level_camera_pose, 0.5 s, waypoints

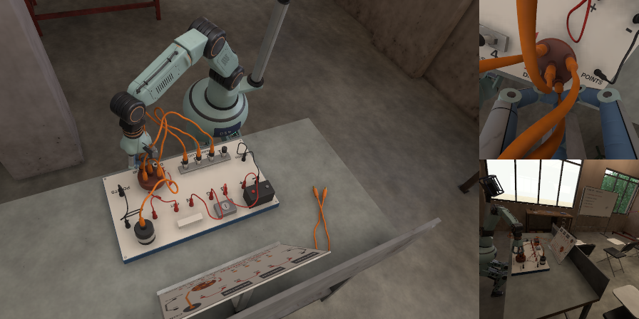R -249 914 671, 0 100 -1, -95 -1 -32, 4, tips 0 -11 132, 10 6 132, -7 4 132. Base. Camera 1047, 8 79 61, 99 -10 0
R438729418500600499405499468004t500500500i500500500m500500500 B500500500

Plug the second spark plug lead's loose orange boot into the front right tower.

R438732418500600500405499468000t500506496i491495495m507496494
